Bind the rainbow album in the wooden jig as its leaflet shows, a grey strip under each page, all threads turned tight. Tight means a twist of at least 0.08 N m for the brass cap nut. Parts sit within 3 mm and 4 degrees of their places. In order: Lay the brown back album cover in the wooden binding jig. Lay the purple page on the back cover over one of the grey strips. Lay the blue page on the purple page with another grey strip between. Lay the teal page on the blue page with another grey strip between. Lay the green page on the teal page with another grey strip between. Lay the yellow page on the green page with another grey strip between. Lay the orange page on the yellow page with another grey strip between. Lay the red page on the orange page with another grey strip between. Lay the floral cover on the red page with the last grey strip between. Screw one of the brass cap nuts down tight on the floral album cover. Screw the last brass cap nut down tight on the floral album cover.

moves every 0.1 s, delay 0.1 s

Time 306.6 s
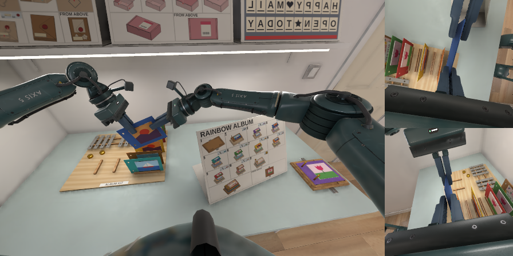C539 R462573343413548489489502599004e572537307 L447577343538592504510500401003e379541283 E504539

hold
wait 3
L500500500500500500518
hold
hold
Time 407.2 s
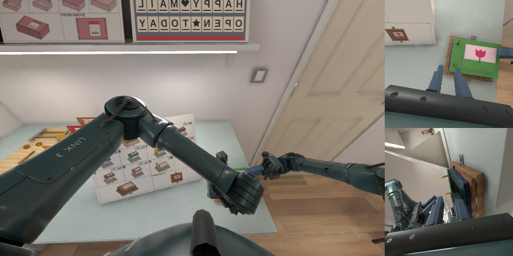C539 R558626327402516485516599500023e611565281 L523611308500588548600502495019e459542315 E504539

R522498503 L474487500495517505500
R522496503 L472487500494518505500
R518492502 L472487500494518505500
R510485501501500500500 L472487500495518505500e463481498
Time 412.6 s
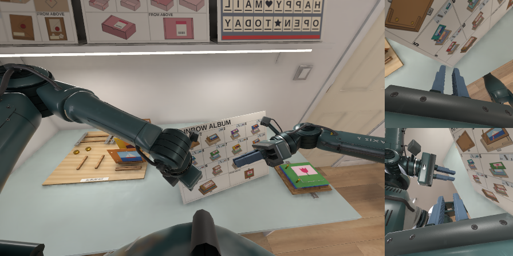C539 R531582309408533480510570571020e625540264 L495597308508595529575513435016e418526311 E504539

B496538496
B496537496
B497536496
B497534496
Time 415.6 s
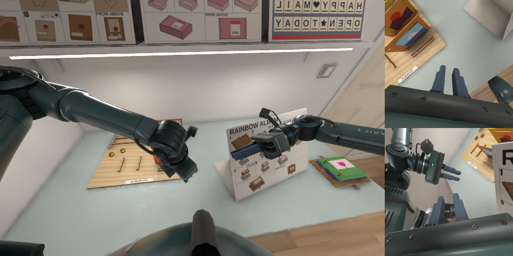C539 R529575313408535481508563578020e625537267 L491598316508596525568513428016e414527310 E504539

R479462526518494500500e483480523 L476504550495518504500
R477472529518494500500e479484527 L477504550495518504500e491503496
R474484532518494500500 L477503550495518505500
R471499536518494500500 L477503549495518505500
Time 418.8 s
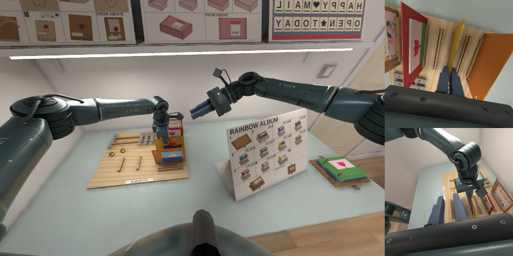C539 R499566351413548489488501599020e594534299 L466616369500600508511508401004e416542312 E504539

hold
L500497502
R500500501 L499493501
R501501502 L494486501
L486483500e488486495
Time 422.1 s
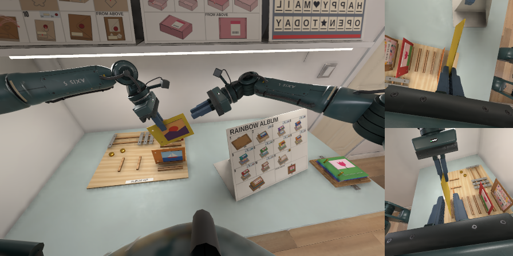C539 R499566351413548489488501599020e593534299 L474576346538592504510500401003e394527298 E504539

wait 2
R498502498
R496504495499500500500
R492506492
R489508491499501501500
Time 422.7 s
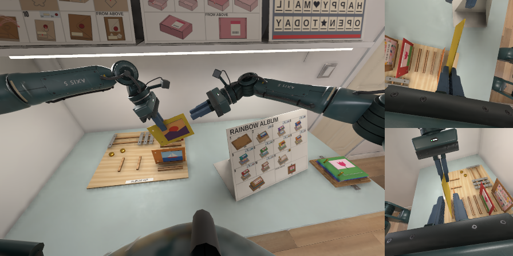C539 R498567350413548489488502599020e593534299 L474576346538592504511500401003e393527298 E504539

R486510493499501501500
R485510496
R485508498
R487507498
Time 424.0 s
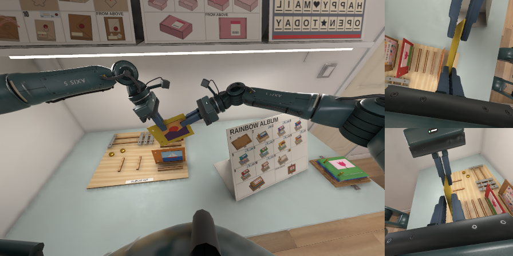C539 R489572347413547489489502599008e590537301 L474576346538592504511500401003e393527298 E504539

hold
hold
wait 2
L500499500500500499518
hold
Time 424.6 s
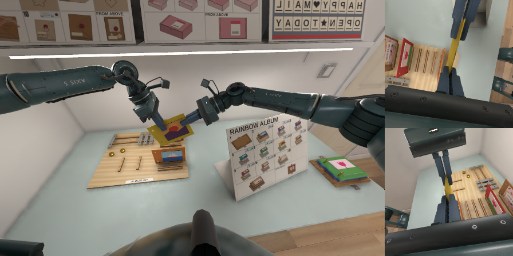C539 R489572347413547489488502599004e590537301 L474576347539592504511500401008e393528297 E504539

L500500500500500500500
hold
L499497500
L496491499
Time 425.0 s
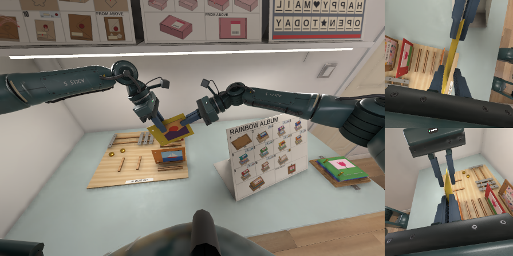C539 R489572347413547489489502599004e590537301 L474576346539592504511500401021e393527297 E504539

L491486499500499500500
L486483500500497500500
R504497498498500500500 L478489501500494500500
R511493496495501500500 L470503502501489499500
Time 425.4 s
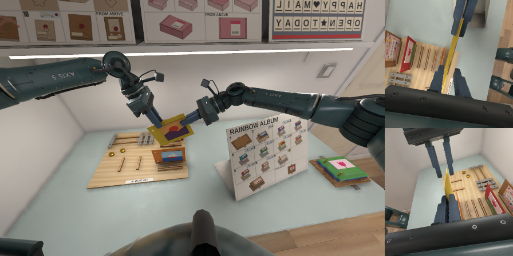C539 R489572347413547489489503599004e590537301 L469570346538592505514500401021e391526295 E504539

R521486492491503501500 L464517503501484499500e476506476
R533479487486505501500 L461525505501481499500
R541474484482505501500 L460527507501480499500
R544473484481505501500e530486477 L460528509501480499500
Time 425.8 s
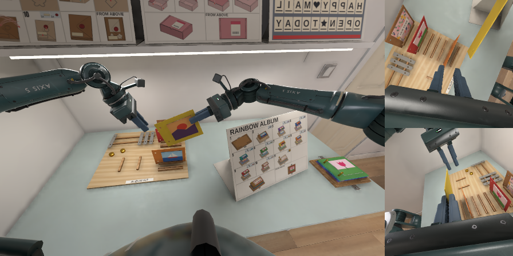C539 R502564342411544486495522597004e601534294 L451579349538591517540501408021e380530283 E504539

R543475484481505501500 L461527513502480500500
R543479484481505501500 L462527516501480500500
R543487484481505501500 L463526520501481499500
R544495484481505501500 L463526523501481499500
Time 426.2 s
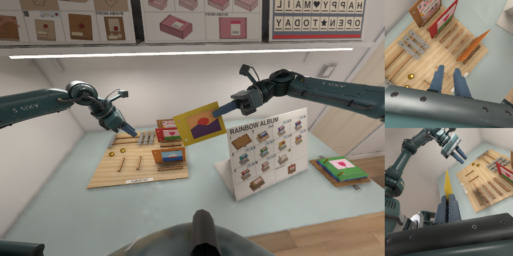C539 R518556336410539482502545590004e610530286 L437589354533590528562501422021e376534278 E504539

R544504485481506501500 L463526525502480499500
R544513485481506501500e521507474 L463525525502480500500
R544519484481506501500e519508474 L463525525501480500500
R544521485481505501500e517509474 L464526525501480499500
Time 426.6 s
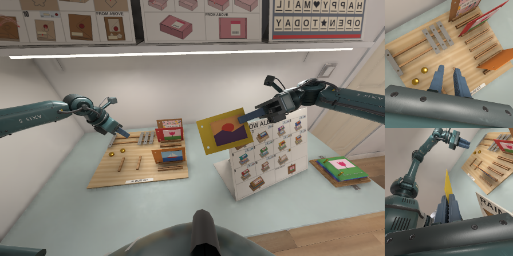C539 R539560329407531481509570571004e622533272 L419601366524589539584501445021e375539277 E504539

R544522485481505501500e515511475 L463526525502480499500
R544522485481506501500e513509476 L463525525502480499500
R544523485481506501500 L463525525501480499500
R542523486481505501500 L463526525501480500500
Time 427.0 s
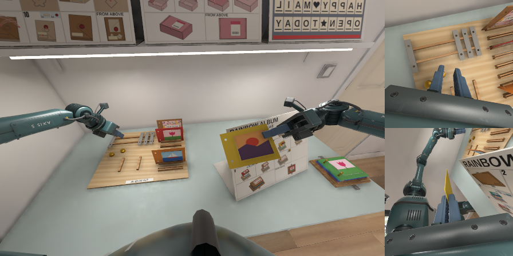C539 R558569322405524482513587547004e628538262 L403612376513588545596500472021e378542282 E504539

R540527487481505500500 L463526525502480500500
R537531487482505500500 L463526524502481499500
R534534488482506501500 L466523522501482499500
R531536490482506501500 L472519519501485500500
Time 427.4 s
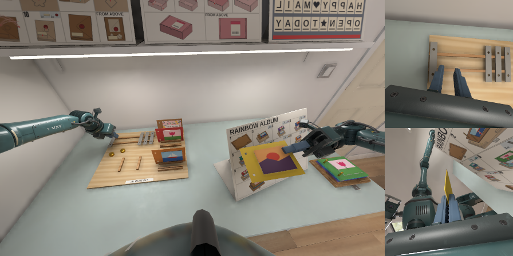C539 R574582316403518484514597521004e630542257 L387623386501587549600499500021e384548289 E504539

R525533492484505501500 L481513514501489500500
R519527494488503501500 L489508508501493500500
R512517496492502500500 L496503504
R506508498
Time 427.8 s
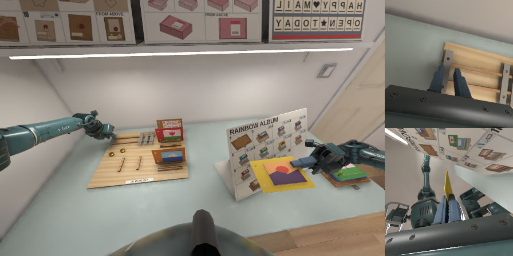C539 R582593314402514486514599502004e629546257 L382627390496587550599498511021e388551293 E504539

L500500501
R500501500
L500500500
hold
hold
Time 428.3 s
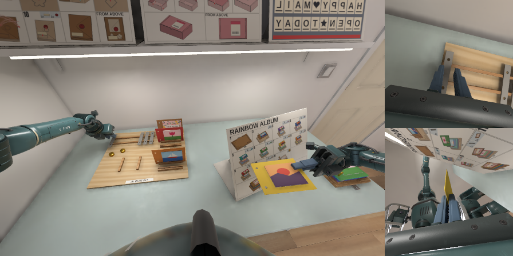C539 R583594313402514486514599501004e629547258 L382627390496587550599498511021e388552293 E504539

L499502499
L499505499
L498508498
L498510498
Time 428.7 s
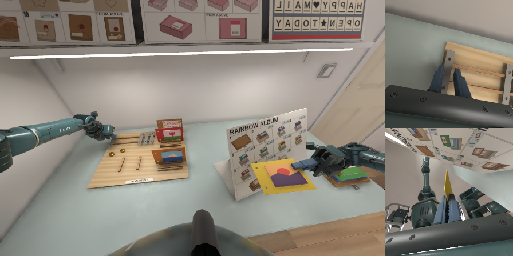C539 R583594313402514486514599501004e629547258 L381628390496587550599498511021e388552293 E504539

L499511498
L500509499
L500505500
hold
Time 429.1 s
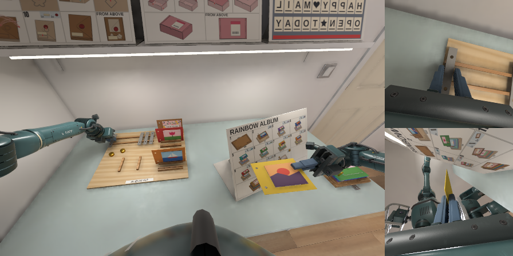C539 R583594313402514486514599501004e629547258 L381632389496587550599498511021e389555293 E504539

hold
L500500500500500500487
hold
hold
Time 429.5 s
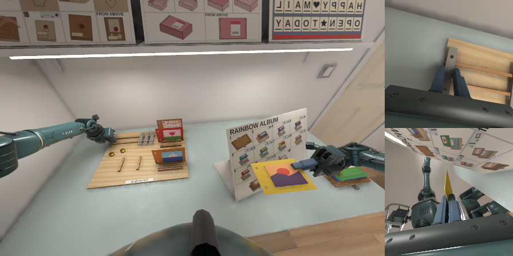C539 R583594313402514486514599501004e629547258 L381633389496587550599498511018e389555293 E504539

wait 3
L500497500
L500493500
L500485500e496487499
L500476500
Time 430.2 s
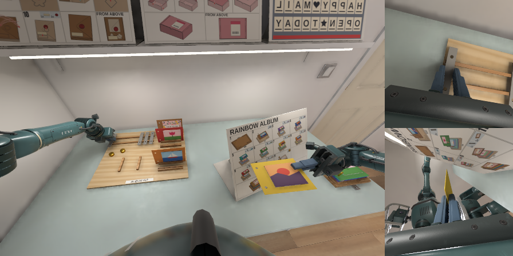C539 R583594313402514486514599501004e629547258 L381631389496587550599498511018e388554293 E504539

L500462500
L500452500
L500448500
L500451500
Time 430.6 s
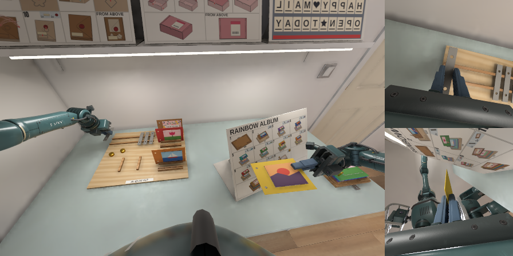C539 R583594313402514486514599501004e629547258 L381613389496586550599498511018e384543289 E504539

L500462500
L500474501
L500487501
hold
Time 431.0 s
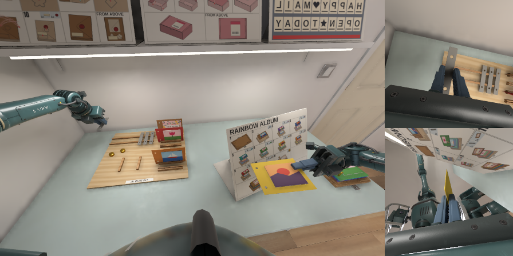C539 R583594313402514486514599501004e629547258 L381599389496587550599498511018e382538288 E504539

L500500500
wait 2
L500500500
B500498500
B501495501
R500500500 B501492501
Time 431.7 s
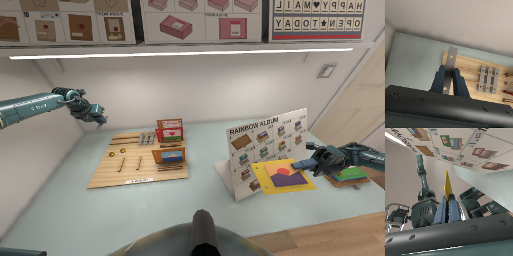C539 R583594313402514486514599501004e630547258 L381599389496587550599498511018e383538288 E504539

B501490501
B501488501
B501485502
B502483502
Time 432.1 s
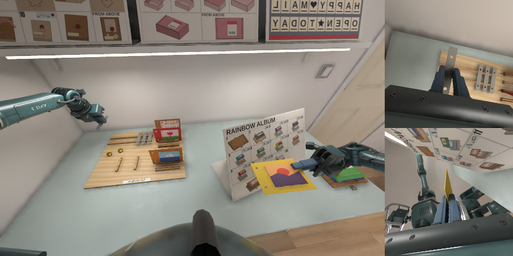C539 R583594313402514486514599501004e630547258 L381599389496587550599498511018e383538288 E504539

B502480502
B502478502
B502476503
B503475503
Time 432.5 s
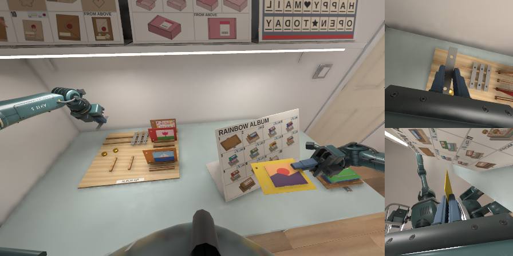C539 R583594313402514486514599501004e631547258 L381599389496587550599498511018e383538288 E504539

B503472503
B503470503
B503469503
B504468504
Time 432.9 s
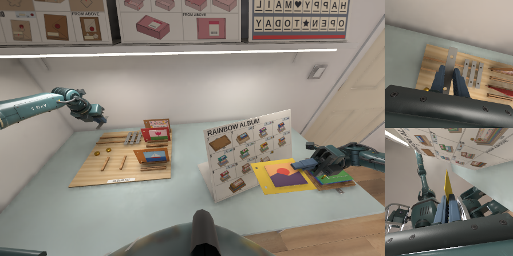C539 R583594313402514486514599501004e629547258 L381599389496587550599498511018e382538288 E504539

B504466504
B504464504
B504463504
B504462504
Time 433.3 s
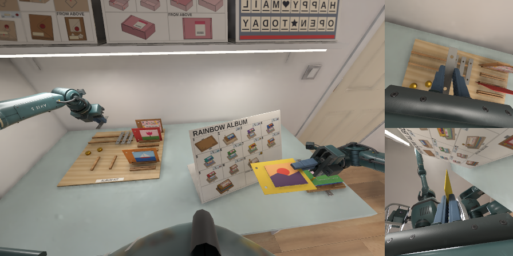C539 R583594313402514486514599501004e629547258 L381599389496587550599498511018e382538288 E504539

B504461504
B504460505
B504460505
B504460504
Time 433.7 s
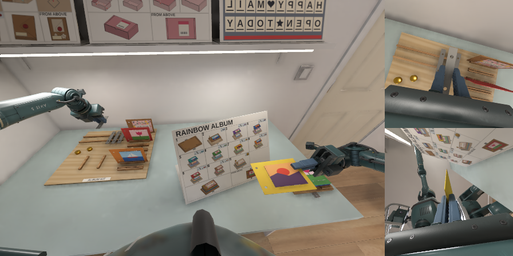C539 R583594313402514486514599501004e631547258 L381599389496587550599498511018e384538288 E504539

B504459504
B505459505
B505459505
B504459505
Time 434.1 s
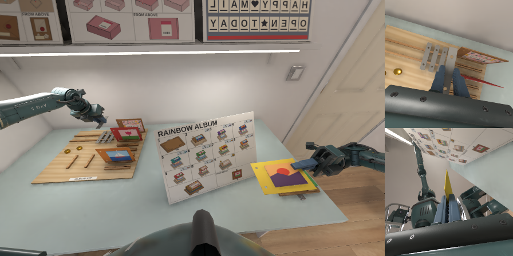C539 R583594313402514486514599501004e631547258 L381598389496587550599498511018e384538288 E504539

B504459504
B504460504
B504461504
B504462505
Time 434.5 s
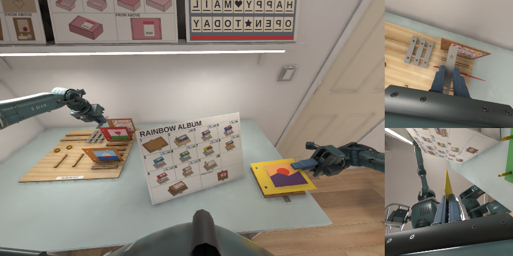C539 R583594313402514486514599501004e631547258 L381599389496587550599498511018e384538288 E504539

B504462504
B504463504
B504465504
B504466504
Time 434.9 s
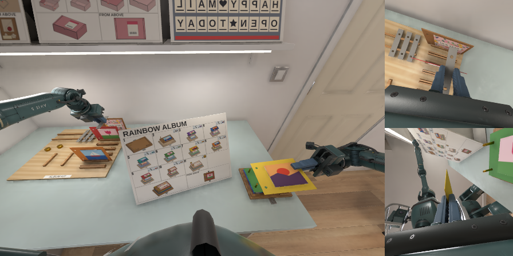C539 R583594313402514486514599501004e631547258 L381598389496587550599498511018e384538288 E504539

B503468504
B503469503
B503471503
B503473503
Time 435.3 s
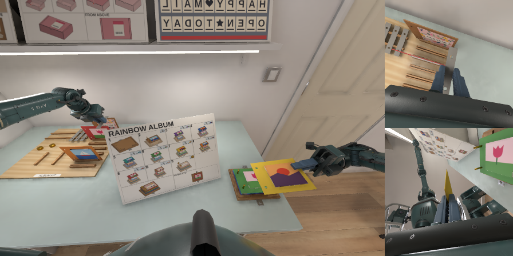C539 R583594313402514486514599501004e629547258 L381599389496587550599498511018e382538288 E504539

B503475503
B502477502
B502479502
B502482502
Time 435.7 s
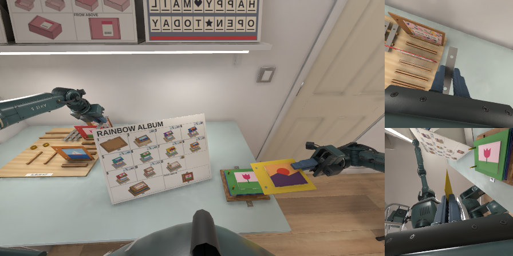C539 R583594313402514486514599501004e629547258 L381599389496587550599498511018e382538288 E504539

B502484502
B501486502
B501488502
B501491501
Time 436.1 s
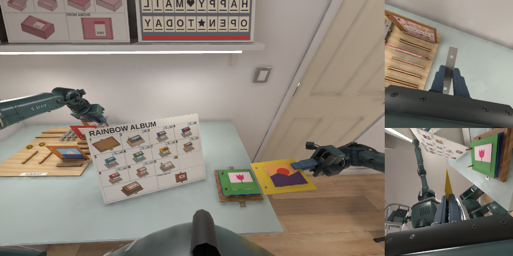C539 R583594313402514486514599501004e630547258 L381599389496587550599498511018e383538288 E504539

B501494500
B501496500
hold
hold
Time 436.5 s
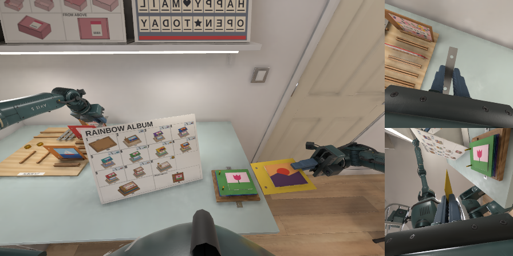C539 R583594313402514486514599501004e629547258 L381599389496587550599498511018e382538288 E504539

hold
R501508505 L503494493
R503518512 L508485486
R504530521 L513474476
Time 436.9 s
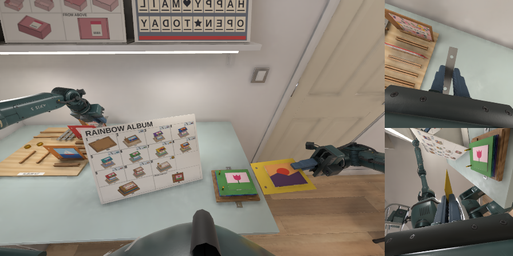C539 R584597315402514486514599501004e628549262 L382597387496586550599498511018e380537285 E504539

R505538527500501500500 L517467468500501500500
R505536526 L519463464
R504529520 L520462463499501500500
R502518512 L520462463
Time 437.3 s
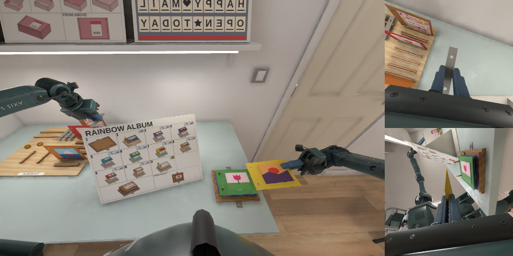C539 R586609324402514487514599500004e619558273 L388585376496586551599499510018e374534274 E504539

R500508506 L520463463499501500500
R500502502 L522464463
L525468464499501500500
L530476467
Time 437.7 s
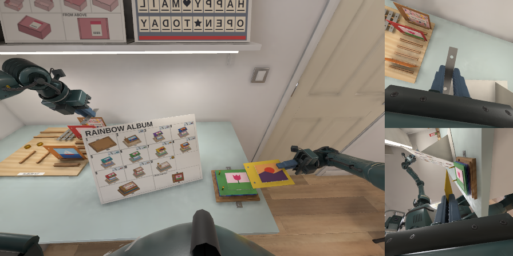C539 R586614327402514487514599501004e614564278 L398567358496586551600499509018e369533262 E504539

L535484470499501500500
L541493473
L546501474e504490507
L550505475499501500500e506489513
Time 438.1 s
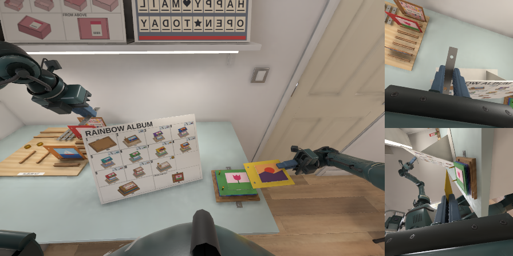C539 R586614327402514487514599501004e614564278 L414562346497586550600499508018e369531262 E504539

L551506476e508488518
L551507476499501501500
L550506477
L550506477500501500500
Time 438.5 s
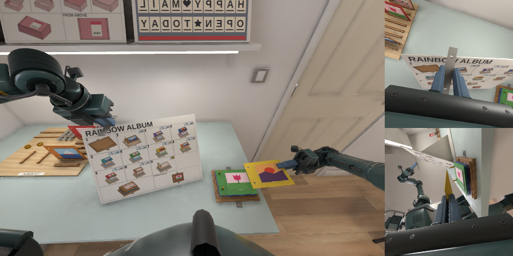C539 R586614327402514487514599501004e614564278 L436564336497587550600500507018e374526272 E504539

L550507477e525479533
L550507477
L550507477500501500500
L550510480
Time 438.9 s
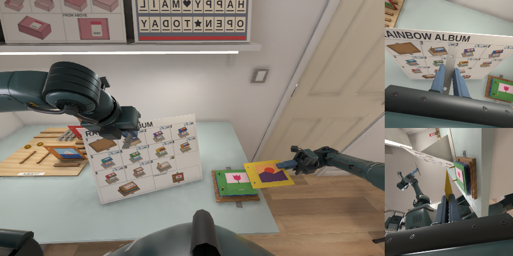C539 R586614327402514487514599501004e614564278 L457567326498587550600499506018e387517287 E504539

L548514483e549484537
L546519488
L545525493500501500500
L543532498
